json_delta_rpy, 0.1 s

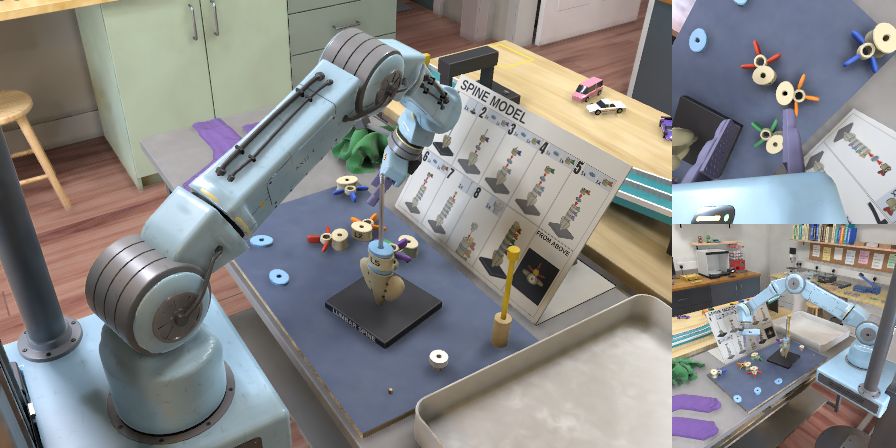R 581 316 143, -40 32 -86, 62 78 0, 57. Base. Camera -49 -666 871, 39 72 -58, 87 -49 -2

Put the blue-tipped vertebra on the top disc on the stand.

{"arm": {"position": {"x": 7.4, "y": 19.4, "z": -6.8}, "rotation": {"roll": 0.4, "pitch": 0.1, "yaw": -6.9}}}
